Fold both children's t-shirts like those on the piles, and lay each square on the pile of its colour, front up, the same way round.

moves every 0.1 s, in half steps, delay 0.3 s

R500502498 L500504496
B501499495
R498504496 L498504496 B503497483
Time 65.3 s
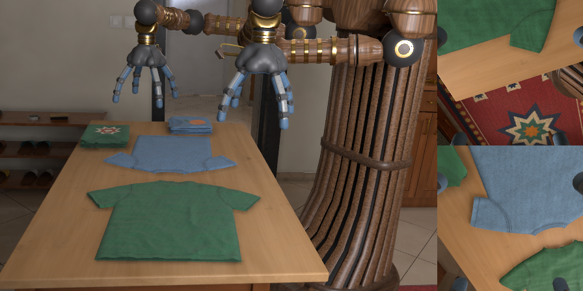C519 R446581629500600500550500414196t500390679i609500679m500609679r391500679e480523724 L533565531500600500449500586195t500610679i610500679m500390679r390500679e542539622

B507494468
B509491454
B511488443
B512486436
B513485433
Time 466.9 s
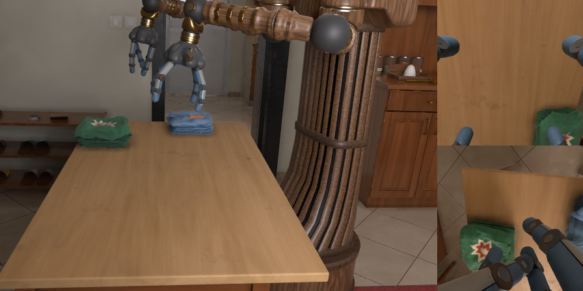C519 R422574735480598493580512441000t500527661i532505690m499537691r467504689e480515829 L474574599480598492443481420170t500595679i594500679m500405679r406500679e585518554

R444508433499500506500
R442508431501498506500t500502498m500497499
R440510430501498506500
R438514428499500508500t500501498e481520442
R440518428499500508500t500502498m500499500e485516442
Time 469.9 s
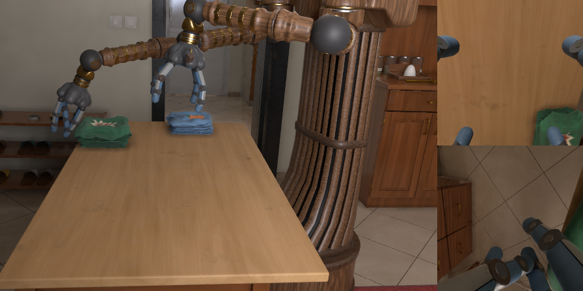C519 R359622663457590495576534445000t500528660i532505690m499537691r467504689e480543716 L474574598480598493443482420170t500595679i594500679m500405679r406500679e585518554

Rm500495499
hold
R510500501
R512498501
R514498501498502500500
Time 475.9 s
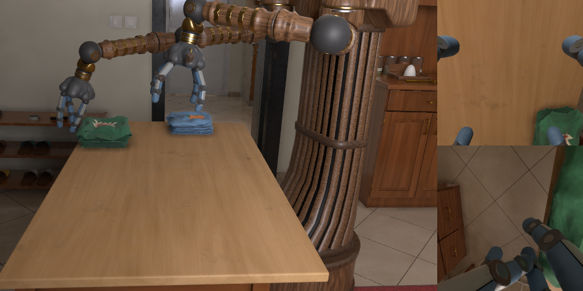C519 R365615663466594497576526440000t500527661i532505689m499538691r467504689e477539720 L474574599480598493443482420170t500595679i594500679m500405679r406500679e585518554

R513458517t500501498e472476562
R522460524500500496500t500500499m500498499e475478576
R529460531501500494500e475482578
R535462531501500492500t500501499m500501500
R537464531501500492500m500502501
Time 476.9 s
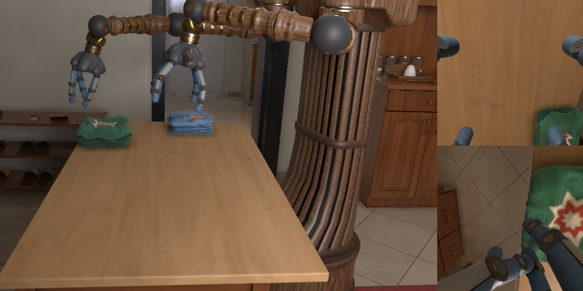C519 R375594676471596498577522440000t500527660i532505689m499538691r467504689e465526752 L474574599480598493443482420170t500595679i594500679m500405679r406500679e585518554

R547480536501500490500t500501499e499492574
R536486527501500492500t500502498m500495499
R517494512m500495499
Rt500501499
R502502496
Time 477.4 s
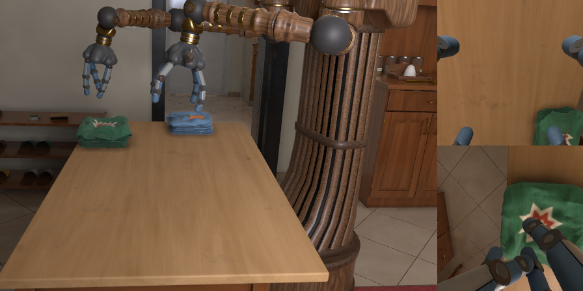C519 R386588687478597498579517441000t500528660i532505689m499536690r467504689e464522768 L474574599480598493443482420170t500595679i594500679m500405679r406500679e585518554

hold
hold
R520500496502494498500t500501499m500496499
R537500493502490496500
R541502490502488496500m500497499
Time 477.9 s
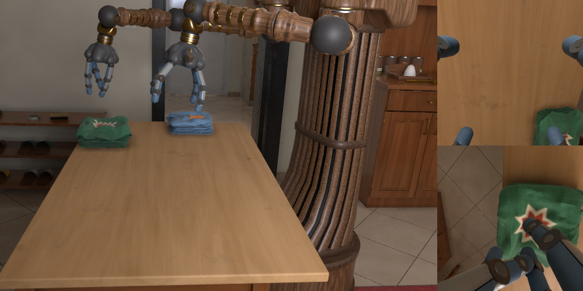C519 R388588688479598498579515441000t500528660i532505689m499536691r467504689e464522770 L474574599480598493443482420170t500595679i594500679m500405679r406500679e585518554

R541504488502486496500t500500499
R541508486502486496500
R543508486505486494500t500502498m500499500e500510522
R543508486505484494500m500499500e500504520
R544508484503484494500
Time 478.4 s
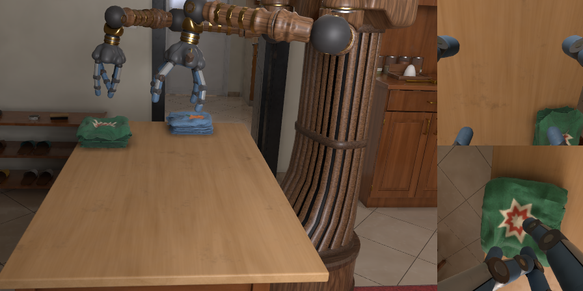C519 R397588686482598498585514450000t500527660i532505689m499535690r467504689e464522772 L474574599480598493443482420170t500595679i594500679m500405679r406500679e585518554

R546512484503484494500
R546510482503482494500
R550518480503482492500
R550520478503482492500
R550524478503480492500
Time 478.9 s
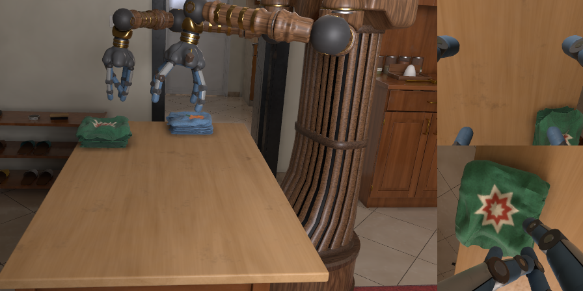C519 R409591682487599499592512464000t500528660i532505689m499537690r467504689e464523773 L474574599480598493443482420170t500595679i594500679m500405679r406500679e585519554

R548528480503480492500e499520516
R542528480503480492500
R536528481503482492500
R534534483501482492500
R530538483501482494500
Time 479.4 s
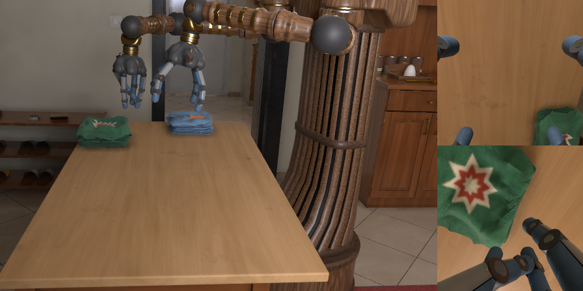C519 R422597677494600500598506482000t500528660i532505689m499537690r467504689e464526771 L474574599480598492443482420170t500595679i594500679m500405679r406500679e585518554

R527542484501484494500
R525544486501484494500e501528514
R517542487501486494500
R511540489501488494500
R507538493500492496500t500502499m500497500
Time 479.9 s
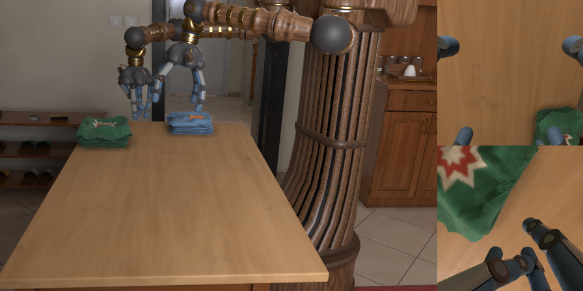C519 R430607672501600500600499499000t500528660i532505689m499537690r467504689e464533767 L474574599480598493443482420170t500595679i594500679m500405679r406500679e585518554

R505534494500494498500
R501532494500494498500t500501499m500495499
R498530496500496496500m500496499
R498528496500496498500m500497499
R496524496498498498500m500496499e500514518
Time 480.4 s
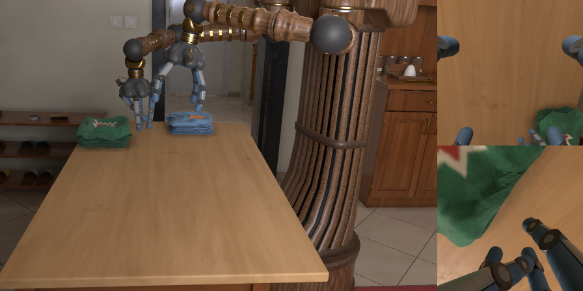C519 R432618670505600501600495508000t500528660i532505689m499538691r467504689e464539764 L474574599480598492443482420170t500595679i594500679m500405679r406500679e585518554

R492514497t500500499
R488504499500500500500m500497499
R488502497m500497499
R486500497t500501499
R484500497
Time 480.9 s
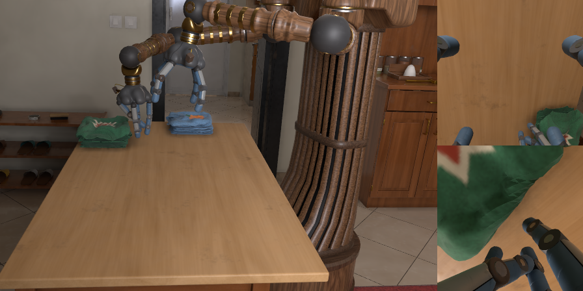C519 R430624670508600501599492511000t500528660i532505689m499536690r467504689e465542761 L474574599480598492443482420170t500595679i594500679m500405679r406500679e585518554

R484500497
R484500497
R484500497t500502499m500498500
R484500497
R486500497
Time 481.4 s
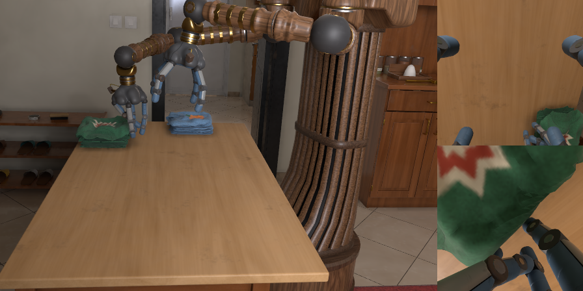C519 R425624669508600501599492511000t500527660i532505689m499535690r467504689e465542759 L474574599480598493443482420170t500595679i594500679m500405679r406500679e585518554

R488502499t500501499
R490502499m500496499
R492500497
R494500497r501499500
hold
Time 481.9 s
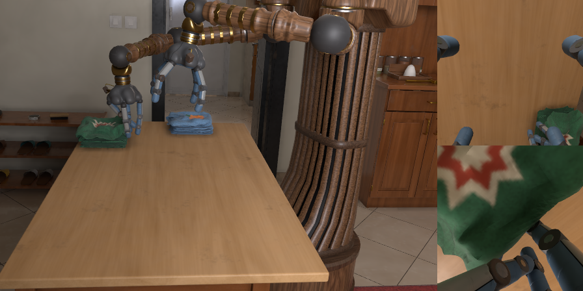C519 R421624669508600501599492511000t500528660i532505689m499537690r467504689e466542756 L474574599480598493443482420170t500595679i594500679m500405679r406500679e585518554

Rm500498500
hold
Rm500497500
Rm500495499
hold
Rt500501499m500496499
R500502498m500496499
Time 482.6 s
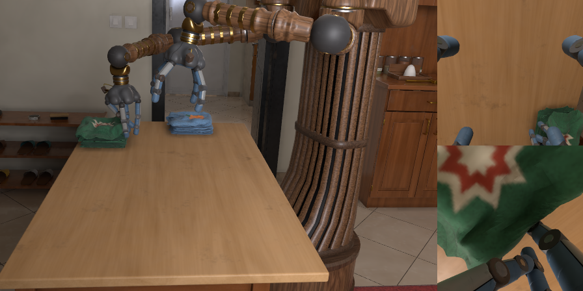C519 R420624669507600501599493511000t500528660i532505689m499537691r468504689e466542755 L474574599480598493443482420170t500595679i594500679m500405679r406500679e585518554

hold
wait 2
R514500501500500502500
R526498502r500499501e494500540
R530498503
R526498500
